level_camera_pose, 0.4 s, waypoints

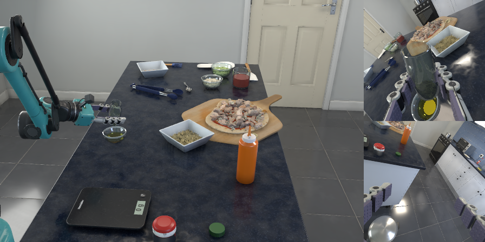R -52 502 269, 58 37 72, 81 -29 -50, 116. L -228 616 1228, 77 34 54, 42 37 -83, 39. Camera 763, 0 46 89, 100 0 0
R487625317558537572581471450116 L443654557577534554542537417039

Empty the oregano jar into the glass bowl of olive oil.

L430661581570534563546546424000
